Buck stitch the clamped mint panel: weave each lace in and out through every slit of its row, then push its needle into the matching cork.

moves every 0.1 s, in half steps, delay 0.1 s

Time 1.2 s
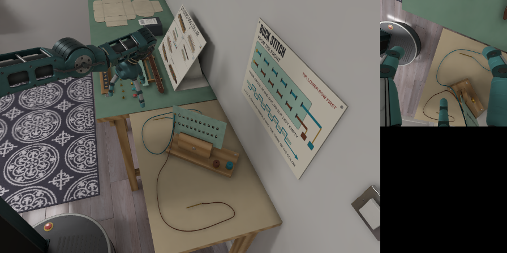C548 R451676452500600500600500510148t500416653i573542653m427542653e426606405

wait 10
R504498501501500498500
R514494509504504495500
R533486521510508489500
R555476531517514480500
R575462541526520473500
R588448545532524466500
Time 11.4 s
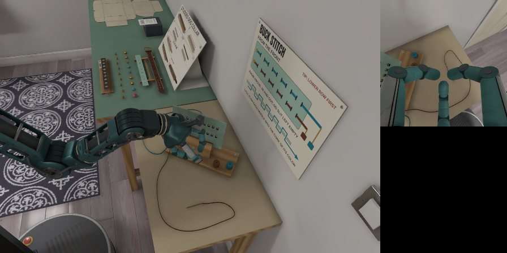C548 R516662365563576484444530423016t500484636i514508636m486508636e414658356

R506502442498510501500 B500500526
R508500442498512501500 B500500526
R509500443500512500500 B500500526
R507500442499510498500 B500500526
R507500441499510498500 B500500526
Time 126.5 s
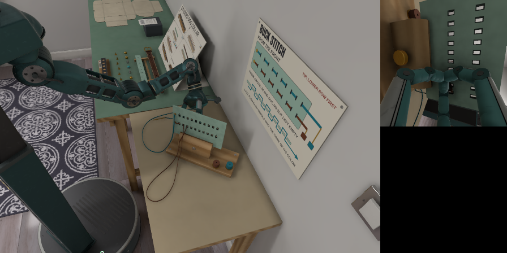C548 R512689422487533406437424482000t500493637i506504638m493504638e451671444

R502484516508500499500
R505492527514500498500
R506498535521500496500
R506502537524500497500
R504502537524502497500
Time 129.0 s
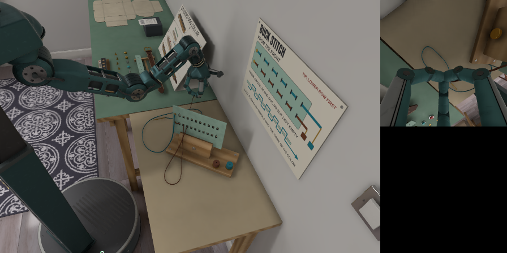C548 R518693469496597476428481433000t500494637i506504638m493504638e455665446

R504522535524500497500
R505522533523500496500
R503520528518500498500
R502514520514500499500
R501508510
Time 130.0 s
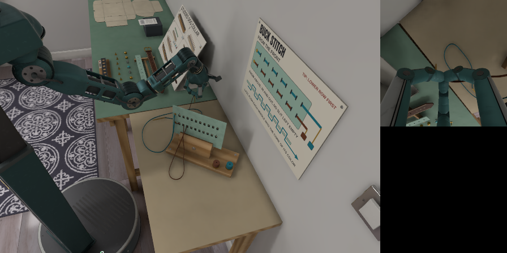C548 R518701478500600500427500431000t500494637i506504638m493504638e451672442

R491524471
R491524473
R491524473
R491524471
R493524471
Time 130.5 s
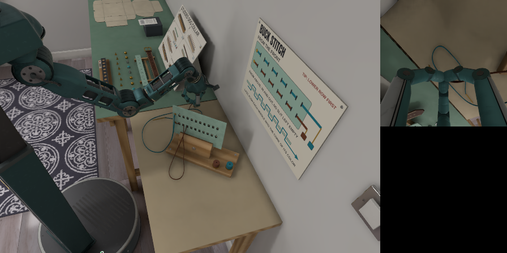C548 R516707471500600500427500431000t500494637i506504638m493504638e448678437

R493526473
R492528477
R492532479
R496534485
R497534490
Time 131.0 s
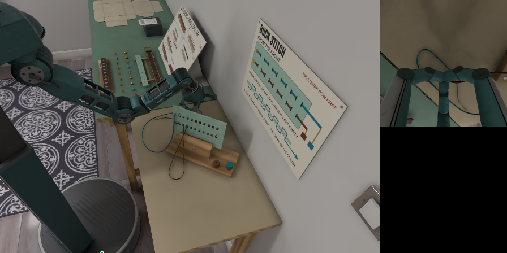C548 R514715464500600500427500431000t500494637i506504638m493504638e444683432

R499532494
R498526496
R498516498
hold
hold
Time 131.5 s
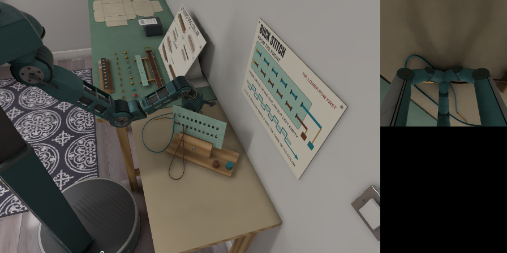C548 R514722462500600500427500431000t500494637i506504638m493504638e441685431

hold
hold
hold
Rm507496495
Rt500501498i497498496m504498496
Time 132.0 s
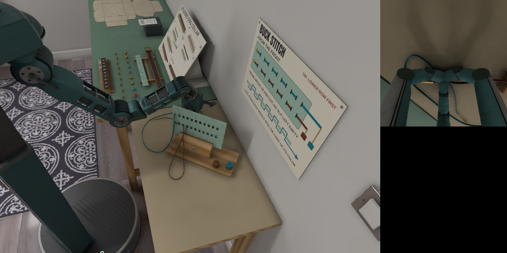C548 R514722462500600500427500431000t500494637i506504638m493504638e441686431

Rt500495499i503502498m497501498
Rt500491500i507504499m493504499
Rt500491500i507504499m493504499
Ri506503500
Rt500498500i503502500
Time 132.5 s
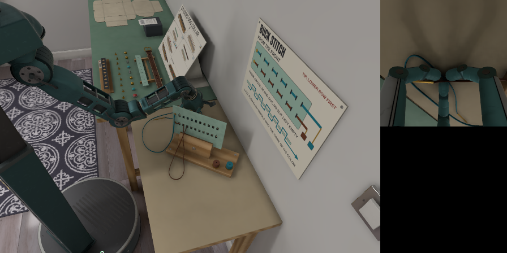C548 R514722462500600500427500431014t500484637i513507636m487508636e441686431

Ri501500500
R500498500
R500488500500498500500
R500478502500492500500
R499480506500480500500
R501488510500468500500
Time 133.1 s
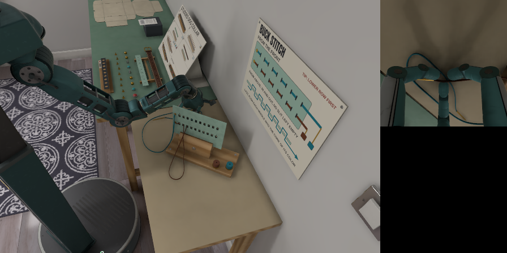C548 R514720462500600500429500429017t500483637i514508636m485508636e442685431

R499494514500456500500
R500494518500446500500
R500492520500440500500
R498492520500436502500
R498492518500438502500
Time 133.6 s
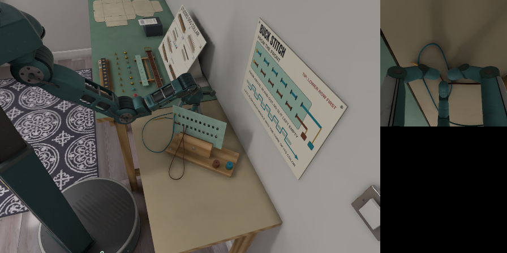C548 R513717466501600500465500407017t500483637i514508636m485508636e447680432

R500490518502442500500
R500492516502450500500
R499494514500458500500
R499496510500470500500
R499498506500480500500
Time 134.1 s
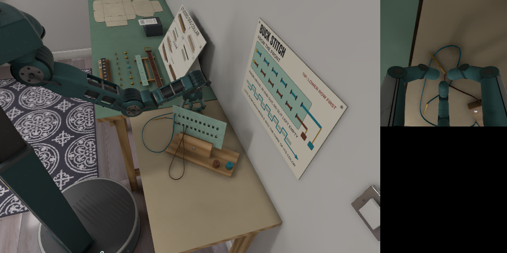C548 R513716471500600500514500401017t500483637i514508636m485508636e454672434

R500498502500490500500
hold
hold
R500510504500506502500
R499518508500512500500
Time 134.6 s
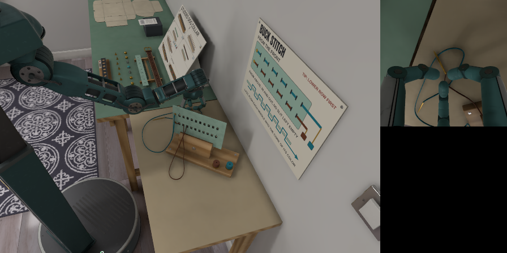C548 R513715472501600500523500403017t500483637i514508636m485508636e455670435

R497524510500514500500
R497524508500512500500
R500522504
R500520500
R497514494
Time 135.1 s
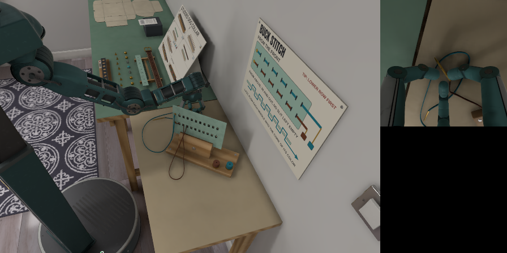C548 R513721473500600500514500401017t500483637i514508636m485508636e453672435

R495508487
R495506487
R495508489
Rt500501500
hold
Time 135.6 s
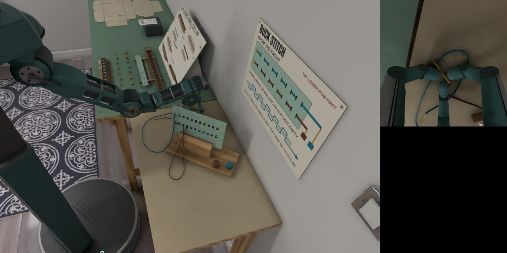C548 R512723471500600501514500401017t500483636i514508636m485508636e452675434

hold
hold
Rt500500501
Rt500504501i496498500m504498500
hold
Rt500499501i496498500m504498500
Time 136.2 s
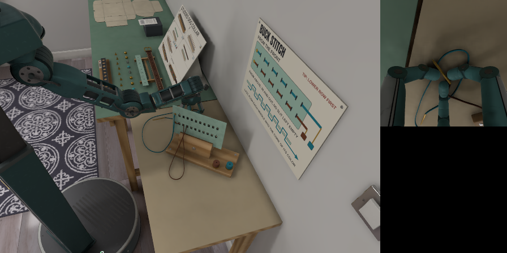C548 R512723471500600501514501401015t500485636i514508636m486508636e452675434

Ri496498500m504497500
Ri496498500m504498500
Ri496498500m504497500
Rt500498501i501500500m505497500
Rt500503499i496497496m505497496
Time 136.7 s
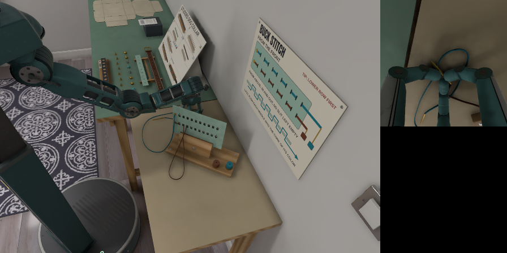C548 R512723471500600501514500401006t500485635i508505637m492505637e452675434

R500498500i495497496
R500484500
R502474500498496500500t500503499i493496496m505497496
R506474501498490498500t500502499i495497497m504498497
R514480501497478494500
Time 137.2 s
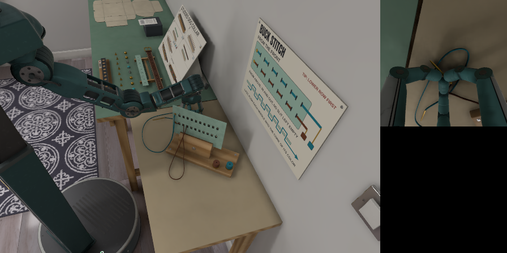C548 R512720471500600500515500401004t500487635i508505636m493504636e452674434

R522484500493466491500
R530486497487456487500
R539484492486448480500
R543482491484444478500
R543482489482444476500
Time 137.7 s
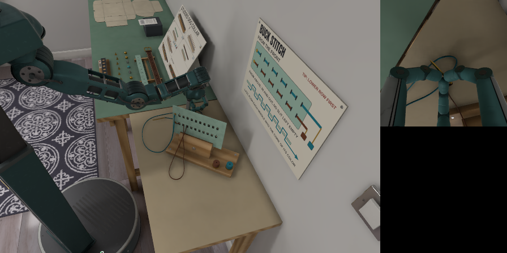C548 R519716470512599494546489412004t500487635i508505636m493504636e458665437

R543482489480442476500
R541482488480442478500
R539480490480442480500
R535482490478442482500
R531482491475442485500
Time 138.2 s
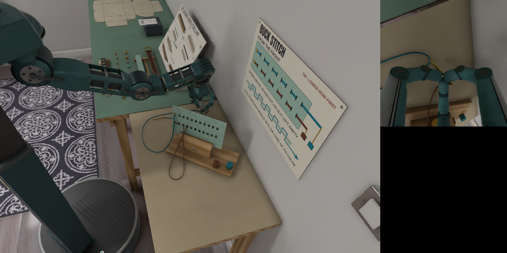C548 R531711467537593490579464450004t500487635i508505636m493504636e462657441

R527482491475442487500
R523484490473442489500
R519486490473442493500
R515486490470442497500
R511486487470444499500
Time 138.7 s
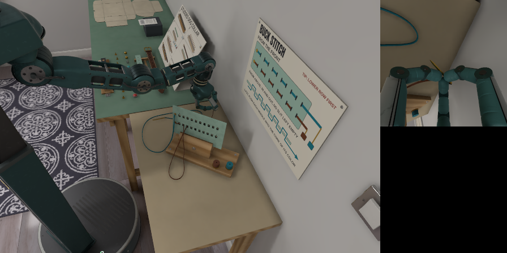C548 R539706464551586494586449507004t500487635i508505636m493504636e463652444

R508488485468444503500
R504490482465446504500
R498492480465448508500
R494494477463448512500
R491494473462450516500
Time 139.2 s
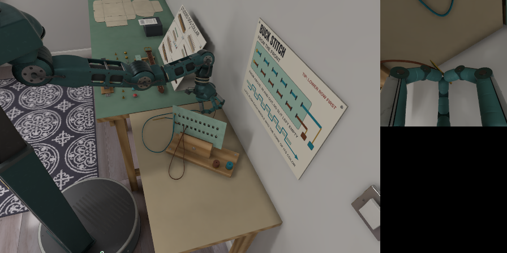C548 R540703459551586495569463562004t500487635i508505636m493504636e463650447

R487494468460454518500
R483494466457456522500
R480494464457458524500
R476494459455462525500
R472494457455464529500
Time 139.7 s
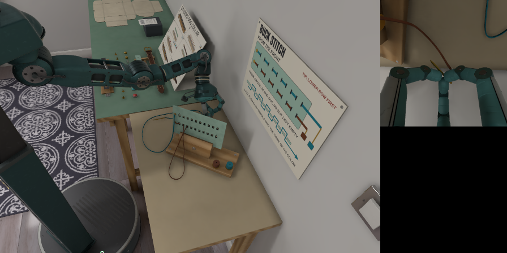C548 R537702450539590482538502593004t500487635i508505636m493504636e461652449

R471492455452468531500
R467492452452472533500
R463494454452476533500
R459496453452478533500
R458498457456482532500
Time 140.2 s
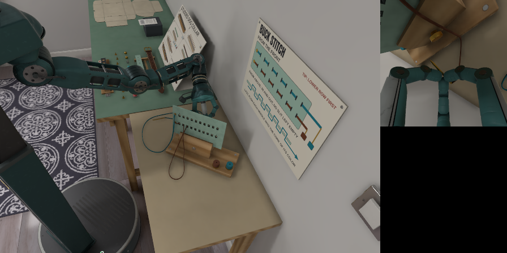C548 R528700437522585453503548588004t500487635i508505636m493504636e457659449

R462500464463488526500
R469504473472492521500
R478506482480494514500
R485504488487498509500
hold
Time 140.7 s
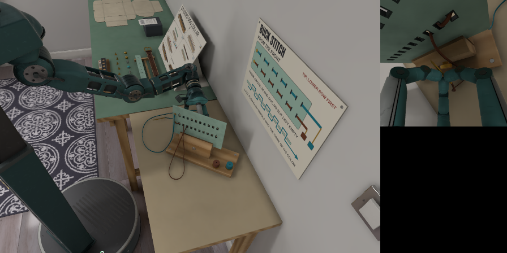C548 R519699428511571431481570569004t500487635i508505636m493504636e451668448

hold
hold
R506506515
R513510528502500498500
R515512526507502493500
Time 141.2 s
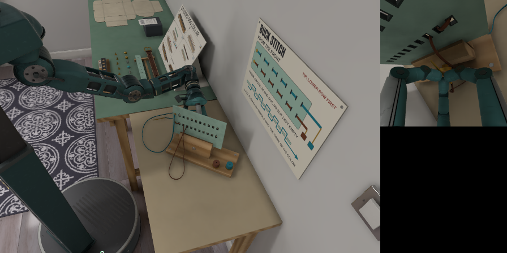C548 R518700428510570429480571567004t500487635i508505636m493504636e452667449

R516516516515506488500
R521520510526510479500
R525522509533516471500
R529524511540522466500
R530524517542524464500
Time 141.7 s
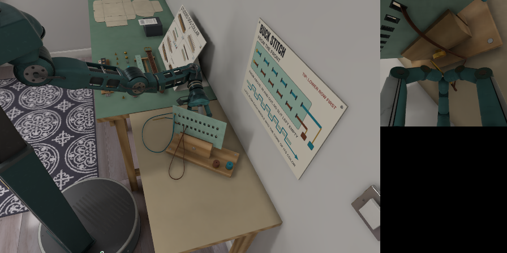C548 R523705433516579440495561579004t500487635i508505636m493504636e456660450

R530522521544528464500
R528520525544532464500
R525516527544536466500
R523512529542538468500
R521510528539540470500
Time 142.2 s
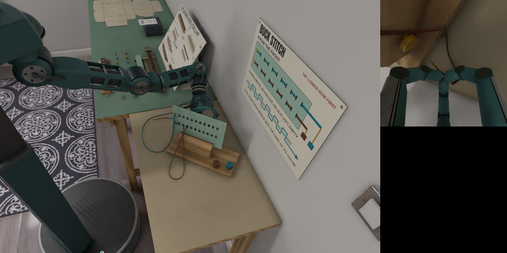C548 R531711440532589467534522592004t500487635i508505636m493504636e460657447

R517508530539542474500
R513506530539544478500
R511504529538548480500
R507504529536550482500
R503502528536552486500
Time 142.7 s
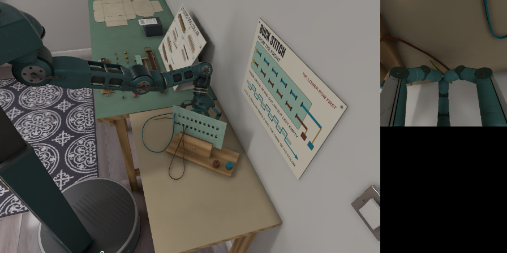C548 R536713448544588483568480570004t500487635i508505636m493504636e462654445

R499502526533552489500
R495502526531554493500
R489504525530556497500
R485504525530558499500
R481506524528558503500
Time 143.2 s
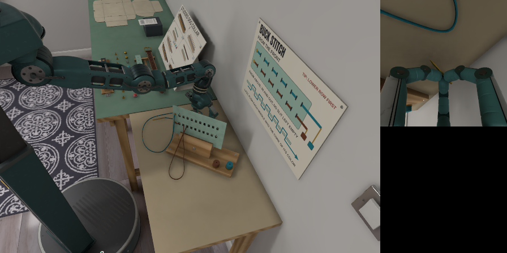C548 R535714456545589487589458520004t500487635i508505636m493504636e464652443

R477506526525558507500
R475506526525558511500
R471508525525558513500
R469506525522558516500
R465506526522556518500
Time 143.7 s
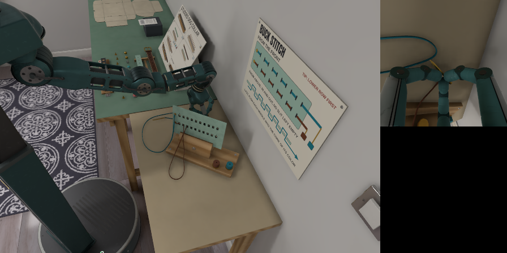C548 R529716463531594487586466462004t500487635i508505636m493504636e464654441

R463506526522556520500
R461508526520554522500
R467504523518546522500
R470504519514540520500
R478508514510530515500
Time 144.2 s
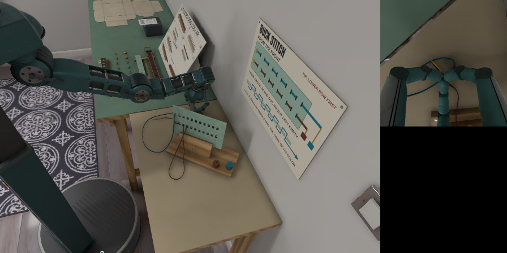C548 R519718470508600495560491421004t500487635i508505636m493504636e462659438

R485516508507518509500
R494524503504508504500
R498526502
R500516500
R500506500
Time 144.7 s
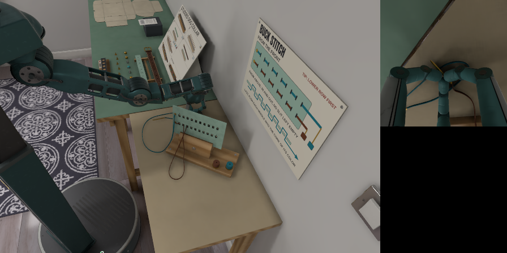C548 R515722472500600500547500412004t500487635i508505636m493504636e461662437

hold
hold
Rm503498497
Rt500499500i500500499m499501499
Rt500497501i504502500m494503500
Ri506503501m493504501
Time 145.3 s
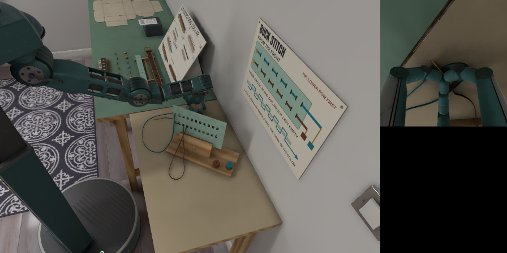C548 R515723472500600500548500412004t500487635i509505636m493504636e461662437

Rt500496502i506503501m493504501
Ri503502501
R500494500m499501500
R500484500t500497502
R498476498t500499501
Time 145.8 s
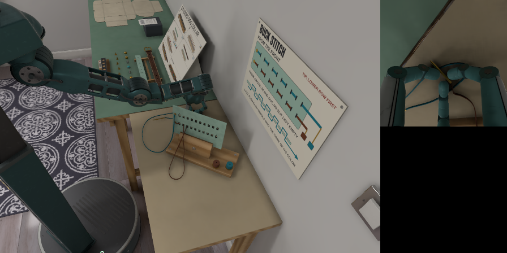C548 R515722472500600500548500412017t500483637i514508637m485508636e461662437

R495470491t500501500
R493472487t500501499
R493478487t500501499
R495486491
hold
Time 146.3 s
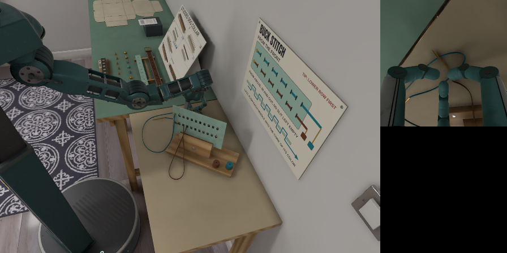C548 R514715470500600500548500412017t500483637i514508637m486508636e459665435

hold
hold
R503508506500494500500
R505516511500488500500
R506520515500486500500
R506522515500486500500
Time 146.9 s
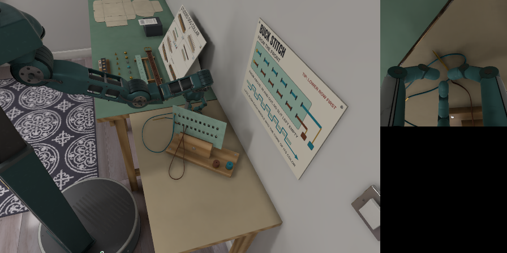C548 R514717471500600500551500414017t500484637i514508637m486508636e460663436

R503522508500490498500
R500522500
R501516494500498500500
R501510488
R503506488
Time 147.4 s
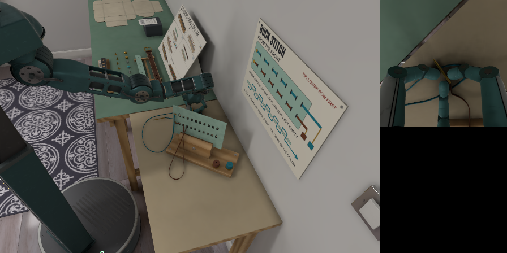C548 R515722472500600500558500418017t500484637i514508637m486508636e462658438

R501506490
R501504494
R498504496
hold
hold
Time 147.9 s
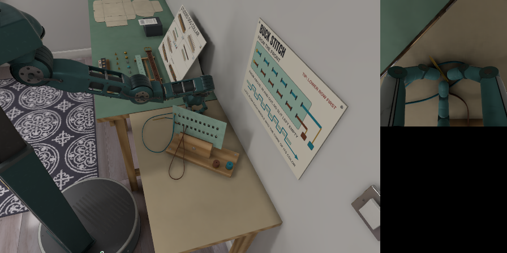C548 R515723470500600500558500418016t500484636i514508636m486508636e462659436

Rt500502500i498499500m502499500
Rt500505500i496498500m504498500
hold
Rt500504500i496498500m504498500
Rt500504500i496498500m504498500
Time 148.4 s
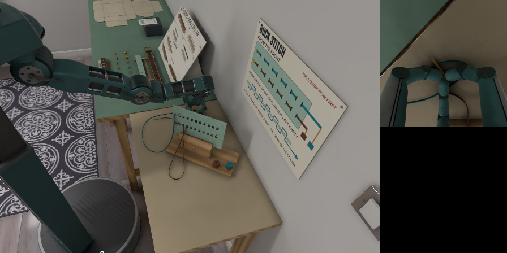C548 R515723470500600500558500418008t500488636i511506636m489506636e462659436

Rt500504500i496498500m504498500
Rt500504500i501500500m504498500
Rt500505500m505497500
Rt500500499i499499499m501499499
Rt500502497i494496496m504498496
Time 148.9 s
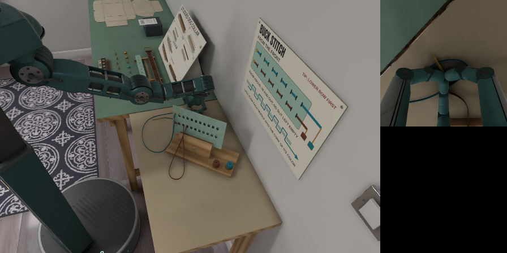C548 R515723470500600500558500418002t500493637i510506637m492504637e462659436

R500502502
R500488502t500503498m505497497
R500474500t500504498i493496497m506497496
R506472501500492496500i493496496
R512478499499484490500t500505497i492495495m507496495
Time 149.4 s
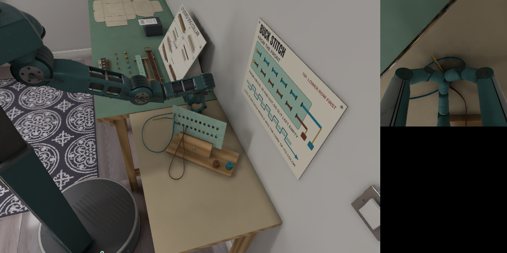C548 R515720470501600500558500419002t500493636i509505636m492505637e462659436

R522482498496474481500
R533484495492466477500t500505496i491495494m508495494
R541482494489456473500t500506495i490494493m509495493
R545482493487448470500
R545482491485446470500t500507495i489494492m510494492
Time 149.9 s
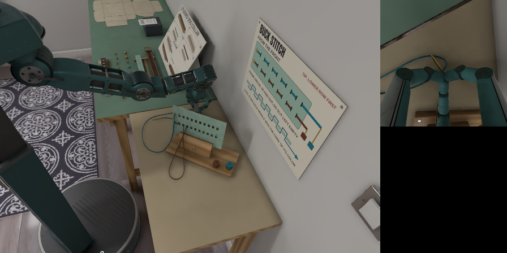C548 R524715469521598497579482441001t500493636i509505637m492504637e463656438

R543480489483444472500t500507494i488493491m511494491
R537480490478442476500
R535478492478442478500t500505496i491495494m507496494
R529480491476442481500t500503498i494497497m504497497
R523482488473442485500
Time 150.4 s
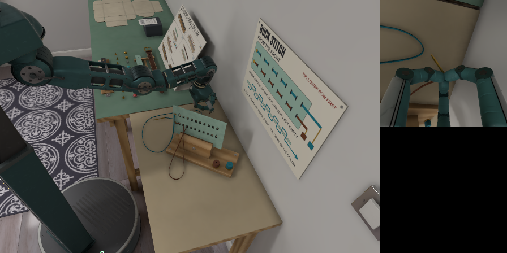C548 R535710466544590499589456492000t500493636i509505636m493504637e464652442

R519482490473442491500
R515482488470442495500
R510484485468442499500
R504488482468444503500
R500490480465446506500
